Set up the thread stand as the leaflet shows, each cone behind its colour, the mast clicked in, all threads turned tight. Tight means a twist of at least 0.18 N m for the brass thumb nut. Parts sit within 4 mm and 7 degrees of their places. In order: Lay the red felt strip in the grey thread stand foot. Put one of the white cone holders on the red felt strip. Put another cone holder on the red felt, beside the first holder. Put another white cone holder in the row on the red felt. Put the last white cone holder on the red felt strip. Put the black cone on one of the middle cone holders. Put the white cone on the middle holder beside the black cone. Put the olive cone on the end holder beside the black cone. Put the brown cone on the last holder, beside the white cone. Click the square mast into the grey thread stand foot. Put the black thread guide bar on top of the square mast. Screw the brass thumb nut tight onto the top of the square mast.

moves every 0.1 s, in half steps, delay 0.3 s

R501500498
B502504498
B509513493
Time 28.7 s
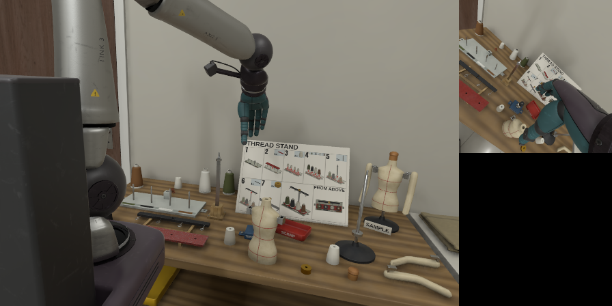C514 R514534448500600500511500599096t515488623i521606624m504606625r487607622l472604602e449455368

B518526485
B526538479
B531546475
B533548473
B531546474
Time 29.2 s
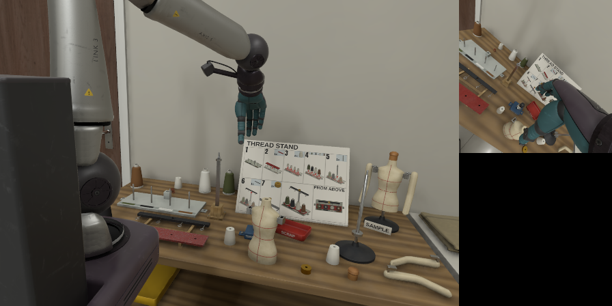C514 R511534451500600500514500599096t515488623i521606624m504606625r487607622l472604602e444455372

B527539477
B520530483
R503498495 B512518489
hold
hold
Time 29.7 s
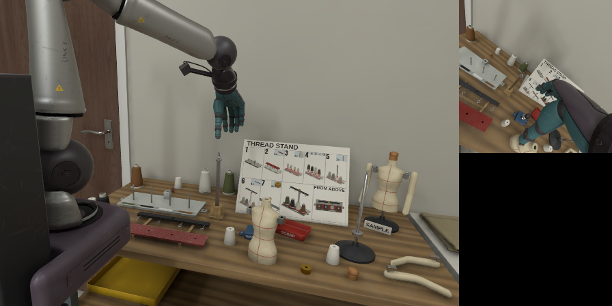C514 R497534464500600500523500597096t515488623i521606624m504606625r487607622l472604602e425455391

hold
hold
hold
hold
hold
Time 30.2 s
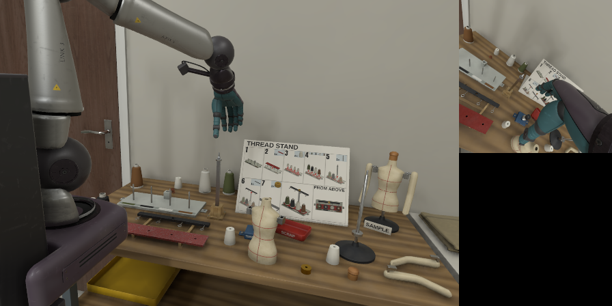C514 R497534465500600500524500597096t515488623i521606624m504606625r487607622l472604602e421455395

hold
hold
Ri501500500r500495501
Rm501500500r500472499l501485506
Ri502500500m502500500r501440477l505454502
Rr502441452l507436478
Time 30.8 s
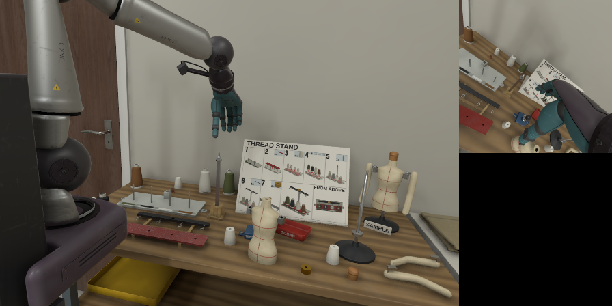C514 R497534465500600500524500597096t515488623i521606624m504606625r487607622l472604602e421455395

Rr504465447l506452454
Rr502491466
Rl501499476
Rr500500497
R492508498t500509501i501488501m500491500
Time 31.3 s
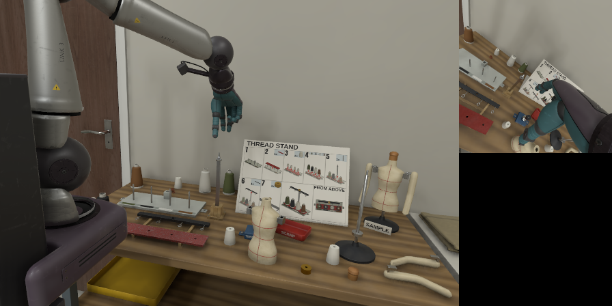C514 R497534465500600500524500597096t515488623i523606624m506606625r490540573l478537574e421455395

R475530494t500512501i501485501m500488500
R454558491t500513501i500487500m500488500
R431584486t500505500i500496500m500495500
R415600486t500505500i500499500m500495500
R406610485t500507500i500496500r500500499l500500499
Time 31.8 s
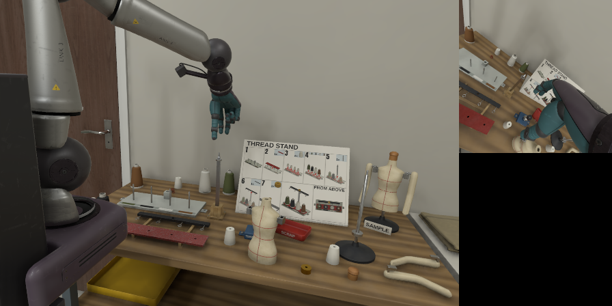C514 R495536465500600500524500597082t515497624i524593625m506597625r490540566l478539560e421455395

R407616488t500503500i500499500m501498500
R413622494m501498500
R423624500
R437620508m500499500
R450614514500500500500t500499500r500500501
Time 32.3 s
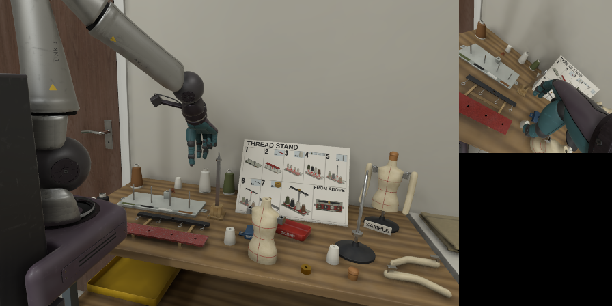C514 R478557463500600500524500597069t515505624i524589625m506591625r490540566l478539560e417455392

R460606516
R468602518
R474600517500500500500e571528599
R474610505e565542625
R476622490e551562659
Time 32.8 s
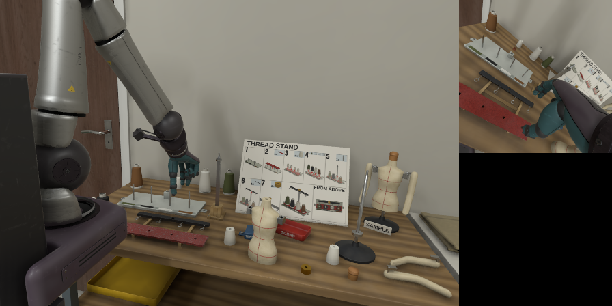C514 R466581465500600500524500597070t515504624i524590625m507590625r490540566l478539560e427456401

R480620479e533578670
R487608476e513586664
R494574480500500496500e500570619
hold
hold
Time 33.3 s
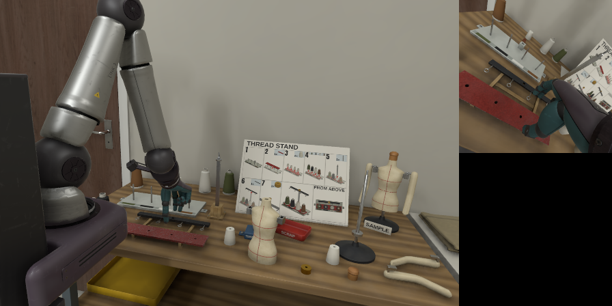C514 R460604465498600500523500597070t515504624i524590625m507590625r490540566l478539560e440465427

hold
hold
hold
R500510500
R498520499e498524534
R498532499e495542555
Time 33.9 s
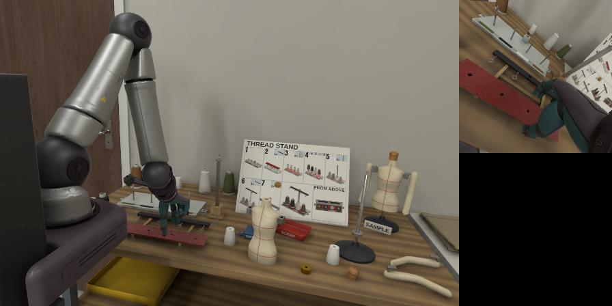C514 R460611463500600500523500597070t515504624i524590625m507590625r490540566l478539560e440473442

R500538500e489552565
R501534498e485548559
R501526498e485538545
Re489522526
hold
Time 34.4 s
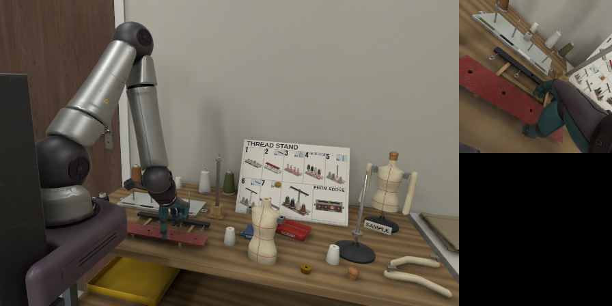C514 R460615464500600500523500597070t515504624i524590625m507590625r490540566l478539560e439479449

hold
hold
hold
hold
hold
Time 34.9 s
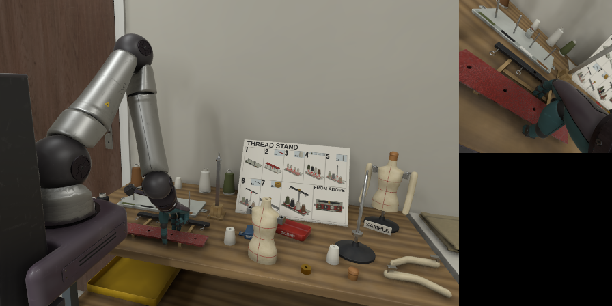C514 R460618464500600500523500597070t515504624i524590625m507590625r490540566l478539560e438484455

R499498497
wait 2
Rt500505500i500495500m500495500e492502505
R501500498500502500500
Rt500505500i500495500m500495500e481508512
R501500498500500500500t500505500i500495500m500495500e481508512
Rt500504500i500495500m500495500e485508510
R499498497t500504500i500495500m500495500
Rt500499500i500499500m500495500
Rt500504500i500499500m500499500r500500499
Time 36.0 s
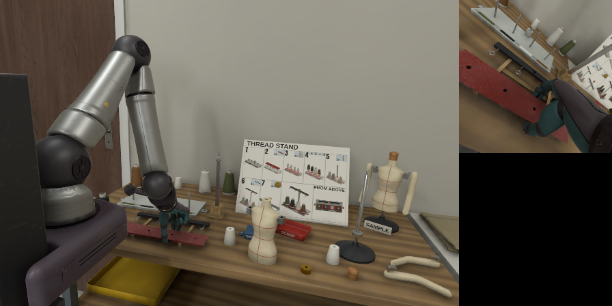C514 R460618464500600500524500597059t515509624i524584625m506584625r490540566l478539560e435484456

Rt500509499i500497499m500498499r500501498l501501498
R501496498t501515499i499494500m500496499r500500497
R501480498m500494499r500500497l501501497e482484491
R499462502t501513499i499492500m500492499r500500497e464468478
R497448521i500491499r500500497l501500498e453450462
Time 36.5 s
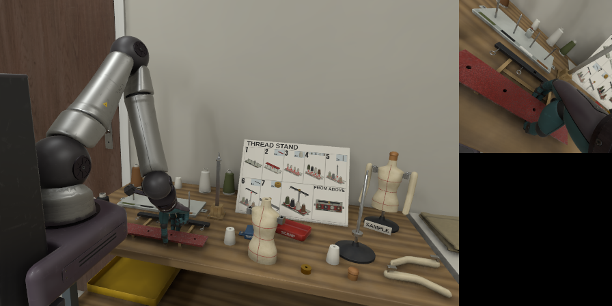C514 R460618463500600500523500597054t515511624i524581625m507581626r490540566l478539559e434485456

R493442543501500503500t500512499i500492499r500500497l500500498e455442447
R492440572r500500497l500500498e458440437
R490440594501500505500
R487440611t501513498i499494499r500501497l500501498
R485442617501500505500
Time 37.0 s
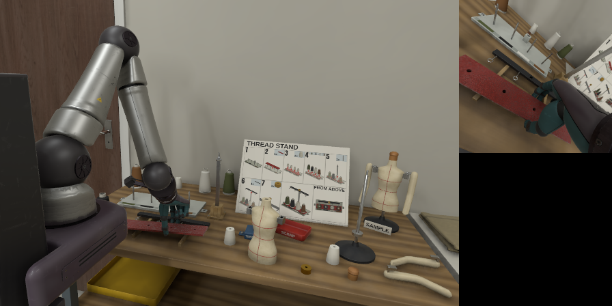C514 R459612466500600500523500597050t515514624i524578626m507579625r490540561l479540555e428478451

R482444620
R477448619502500504500r500501498l500501498
R473450619502500504500
R468454619504500505500e524496487
R465466619504500505500r499502499e534506502
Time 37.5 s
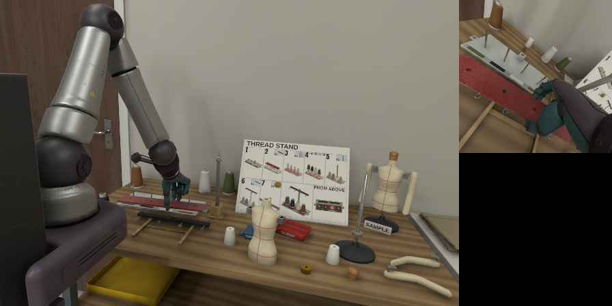C514 R456600488496600500523501597049t515514624i523578625m507579625r490541558l478541553e423469441

R468482616e537518520
R472506597502500504500e524528538
R480522572e510534546
R487522541e499526537
Re497516521
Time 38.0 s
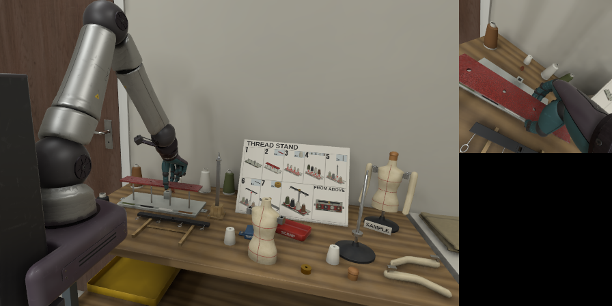C514 R450593512494600501523500597048t515515624i523578625m507579625r490543556l478542551e428469439

hold
hold
hold
R504514500498502499500
R504528500
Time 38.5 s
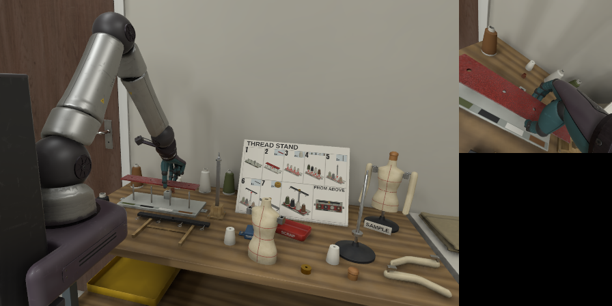C514 R447596522493600502523500597048t515515624i523578625m507579625r489543556l478542551e429473445

R503534502497502498500
R502528501
R503522499
R502524497
R501538498
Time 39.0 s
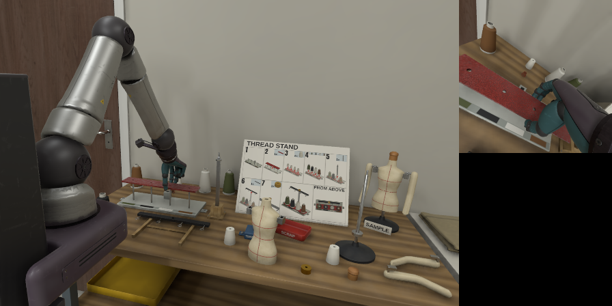C514 R447600522493600501524501597048t515515624i523578625m507579625r489543556l478542551e427475448

R499554497
R501564498
R501564498
R501552498
R501536498
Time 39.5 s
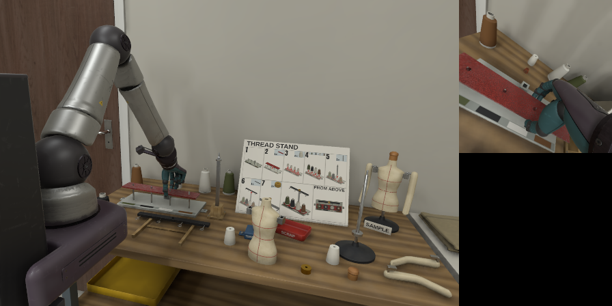C514 R447606522493600500524501597048t515515624i523578625m507579625r489543556l478542551e422480454

R501520498
hold
hold
hold
Rt501509499i500496500m499496499
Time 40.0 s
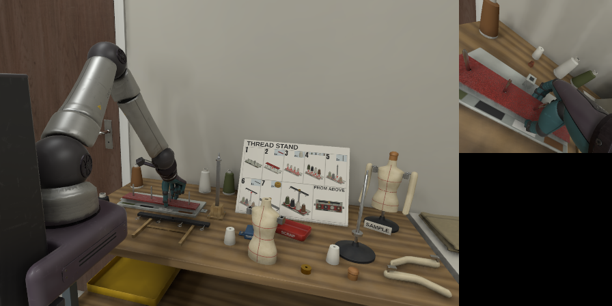C514 R447617522493600500524501597048t515515624i523578625m507578625r489543556l478542551e417489462

R502498497t500503500i500499500m500499500
Rt500499500i500501500m500501500
R502492497t500497500i500503500m500503500
R501468498t500495500i500505500m500505500
R501442498t500490500i500511500m500511500r500498504l501498504e532450459
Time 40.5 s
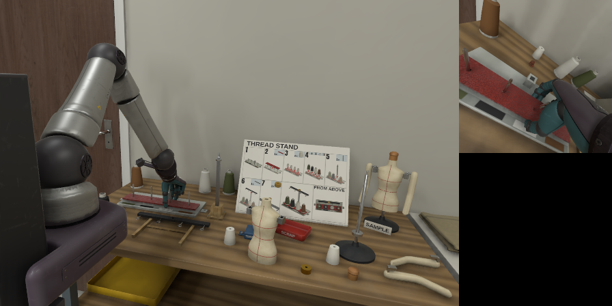C514 R447617522494600501524501597049t515514624i524579625m506579625r489543556l478542551e417489462

R501420498t500492500i500508500m500509500r500499503l500499503e545436441
R499418497t500496500m500505500r500498507l501498506e553436436
R501438498r500500504l500500503e542454450
R501464498r500500504l500500503e526476472
Rr500500502l500500502e512492488
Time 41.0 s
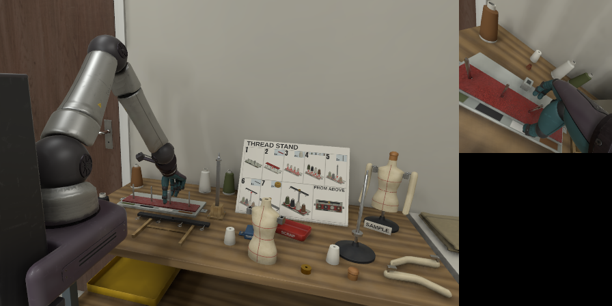C514 R447610522494600500524501597069t515505624i524589626m507589625r490542559l478540554e420483457

Rr500500502
hold
Rr500500502l501500501
R513494489500502500500t500506500i500495500m500495500r500499502
R538482476502506501500
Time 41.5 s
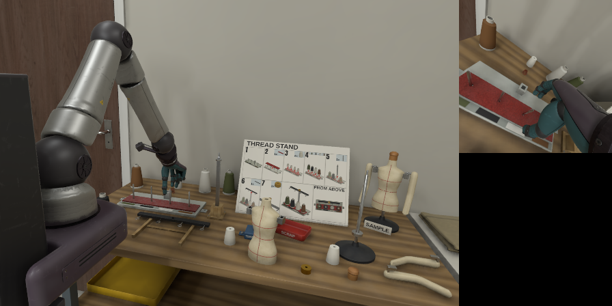C514 R447602522494600501524501597070t515504624i524589625m507590625r490541564l478540558e425477450

R565470458503510499500i500495500m500495500
R592458441504516498500t500505500i500495500m500495500
R603460422505518496500t500502500i500499500m500499500
R606472405504522493500t500507500i500497500m500497500r500500498l500500499
R602488393504522493500t500502500i500499500r501500500l500499500
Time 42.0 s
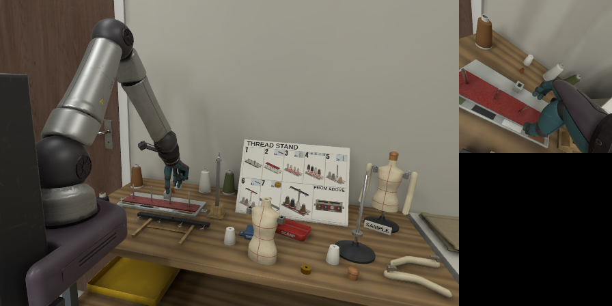C514 R452600519494600501526501596060t515509624i524585625m507585625r490540566l479540559e427475448

R597502386504524493500t500506500i500496500m500496500r500500499l500500499
R595510385504524493500t500499500i500499500m500499500r500500501l500500501
R595514385504524493500e523508509
R597516386504522493500t500497500
R599516387503520495500
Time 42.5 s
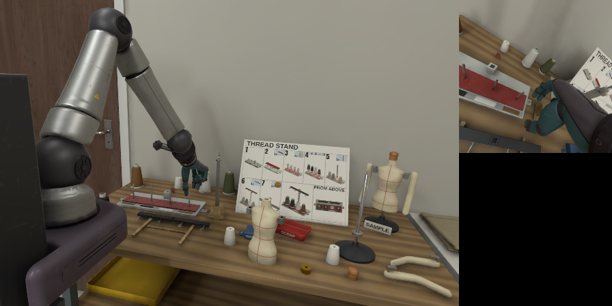C514 R472595502498600505540496592051t515515624i524581625m506581625r490540566l478539559e428471443

R599520387503518495500l501500500
R599522389501516494500
R590524398500514496500
R576526413500510496500
R553522439
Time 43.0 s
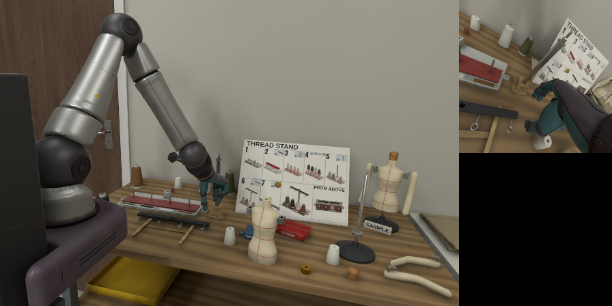C514 R492599479503600508553492585052t515513624i524580625m506581625r490540566l478539559e435474445

R529514464501504498500
hold
hold
hold
hold
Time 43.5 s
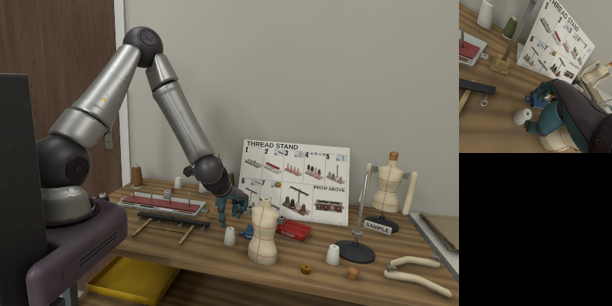C514 R507603464506600508558490581052t515513624i524580625m506581625r490540566l479539559e446480448

R498512499t500505500i500495500m500495500
R498526499e515522514
R498546499t500505500i500495500m500495500e525538524
R498554499t500504500i500495500m500495500
R499548497t500504500i500495500m500495500
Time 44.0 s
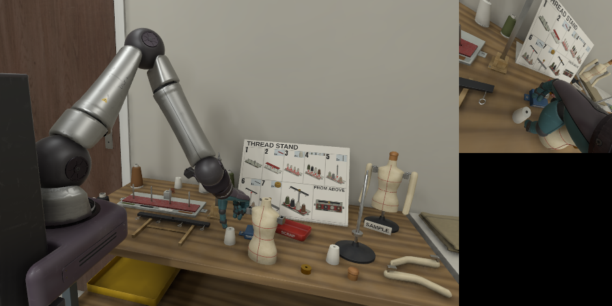C514 R507604463506600508559490580048t515515624i524578625m506578625r490540566l479539559e447481448

R498534499t500504500i500495500m500495500
R499518497t500504500i500495500m500495500
Rt500504500i500495500m500495500
Rt500504500i500495500m500495500
R498500499t500504500i500495500m500495500
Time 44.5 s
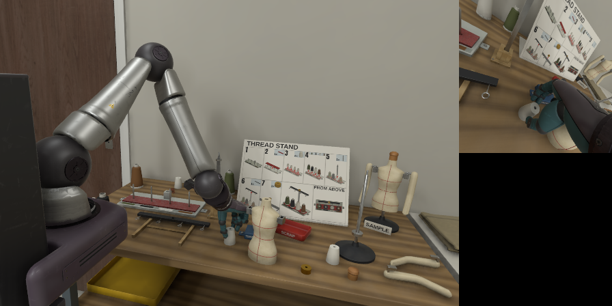C514 R507613463506600508559490580034t515522624i524570625m506571625r490540566l479539559e451488453

Rt500505500i500495500m500495500
Rt499500500i500499500m500495500
Rt500504499i500497499m500498499
R498498499t501513497i499494498m500495498r500500498l500500498
R498482499t502521494i499490497m499493496r500500497
R492462505500498500500t502517496i499493498m499494497l501500497
R474446520500496500500t502517496i498491498m499493497r500500497
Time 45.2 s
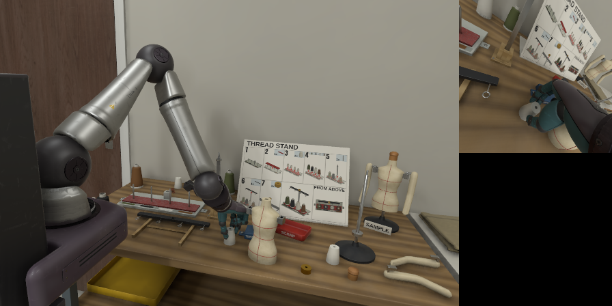C514 R507614463506600508559490580024t515524625i524564626m506563626r490540566l479539559e451489454

R451440538500494500500r500500497l501501498
R429440560500490500500t502517495i498490497l500500498
R412442573500488500500m500493497r500500497l500500498
R405446580500486500500t502518495l500500498
R406450583500484500500m500492497r500501497l500501498e426450460
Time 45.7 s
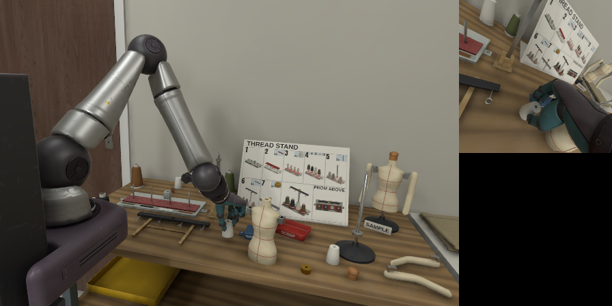C514 R504607466506600508557490581021t515527624i524564626m506563625r490540562l479540556e446483450

R412456592500482500500i499489497r500501497l500501498
R420462601500482500500t502519494l500501498
R429468614502482501500r500501498
R434472621502484501500t502520494i498489496l500501499
R439478624502486501500i498488496r499501499
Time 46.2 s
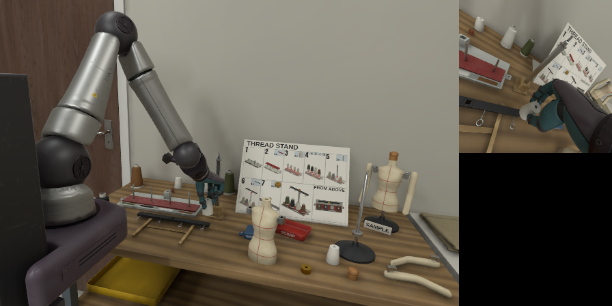C514 R486597482505600508549490587021t515527624i524564626m506562625r490541558l479541553e430472444

R441482621500486500500t502520494m500491497r499501499e492506509
R450492603500488500500t502521493r499502499e500512516
R463498581e502514520
R477502549t502522493m500491496e500512516
hold
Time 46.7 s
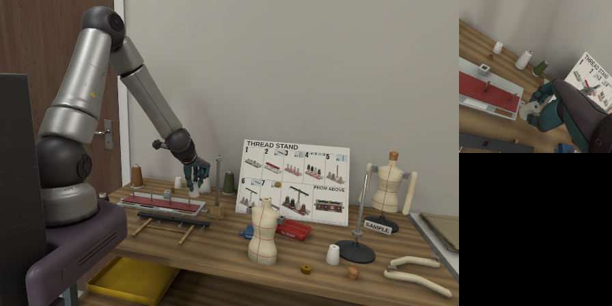C514 R472592506504600509539490592021t515527624i524564626m506562625r490542556l478542551e423471443

hold
hold
hold
hold
hold
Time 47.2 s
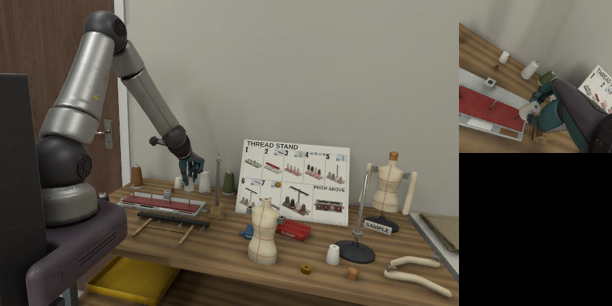C514 R467592517503600509536490593020t515527624i524564626m506562625r489543556l478542551e424473445

R504504498
R507508497501500503500
R505514499
R504522498
R501540498
R499556497
R501568498
R501570498
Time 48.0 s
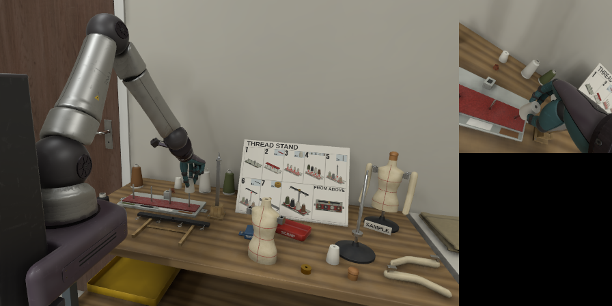C514 R468594517502600509536491593020t515527624i524564626m506562625r489543556l478542551e424474447

R501560498501500498500
R501544498e491538534
R501524498e498522520
hold
hold
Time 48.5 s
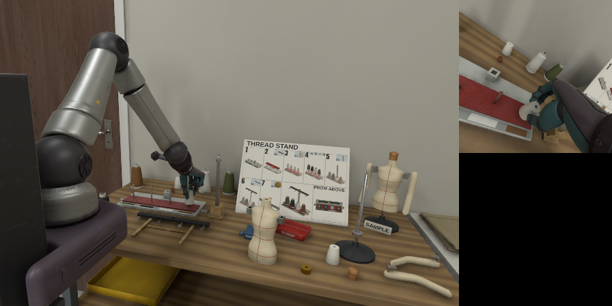C514 R468606517502600509536491593020t515527624i524564626m506562625r489543556l478542551e420484458

Rt503522493i497487496
hold
hold
Rt501511497i499493498m500496498
R501498498t499500500i501500500m500500501
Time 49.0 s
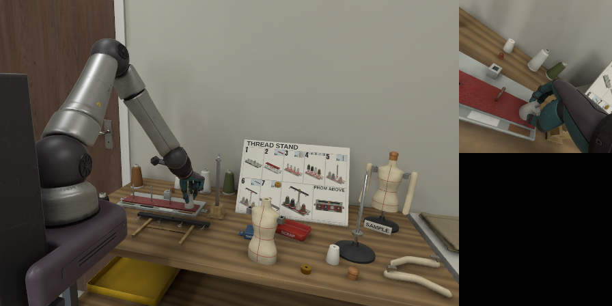C514 R468609517503600509536490593020t515527624i524564626m506562625r489543556l478542551e420486460

Rt500498500i501502500m500502500
R501494498t500496500i500504500m500504500
R499472497t500491499i500511499m500512499r500499502l500499501
R501446494t500485500i499516500m500517500r501496504l500500503
R506430478500502500500t500490500i500512500m500513500r500499505l500499503
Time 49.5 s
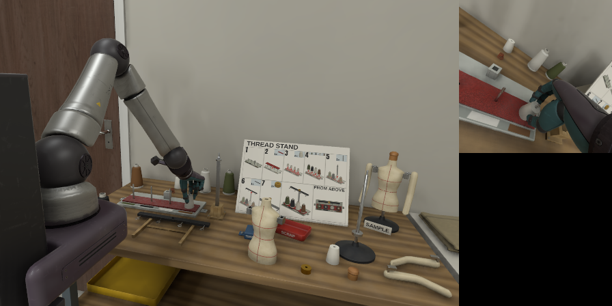C514 R468609517503600509536490593024t515525625i524565626m506563626r489543556l478542551e420486460

R515430455500506500500t500496500r500499503l501498506
R530438423499510502500i500501500r500501505
R547450395497514501500t500501500l500500503e526444429
R565460380497516501500l500500502
R579470380497518501500r500500502
